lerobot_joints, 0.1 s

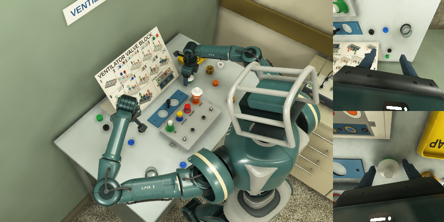R joints 90 16 -113 47 -74 73 -1, 616 -175 30, 0 -1 -100, 50 -87 0, 76. L joints 94 67 -77 115 -94 94 48, 453 299 223, 29 1 -96, 0 100 1, 66. Torso joints 403. Base. Camera -213 564 1299, 47 -33 -82, -59 -81 -1
{"right_j1.pos": 89.9, "right_j2.pos": 15.8, "right_j3.pos": -113.2, "right_j4.pos": 46.9, "right_j5.pos": -74.0, "right_j6.pos": 73.3, "right_j7.pos": -1.1, "right_grip.pos": 69, "left_j1.pos": 94.3, "left_j2.pos": 66.8, "left_j3.pos": -76.9, "left_j4.pos": 115.2, "left_j5.pos": -94.2, "left_j6.pos": 93.5, "left_j7.pos": 47.7, "left_grip.pos": 60, "t1.pos": 403.1, "forward.pos": 0.0, "left.pos": 0.0, "turn_left.pos": 0.0}

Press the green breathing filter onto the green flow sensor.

{"right_j1.pos": 89.3, "right_j2.pos": 15.7, "right_j3.pos": -112.7, "right_j4.pos": 46.6, "right_j5.pos": -74.6, "right_j6.pos": 73.3, "right_j7.pos": -1.1, "right_grip.pos": 69, "left_j1.pos": 94.3, "left_j2.pos": 66.8, "left_j3.pos": -76.9, "left_j4.pos": 115.2, "left_j5.pos": -94.3, "left_j6.pos": 93.4, "left_j7.pos": 47.7, "left_grip.pos": 60, "t1.pos": 403.9, "forward.pos": -0.1, "left.pos": 0.0, "turn_left.pos": 0.0}
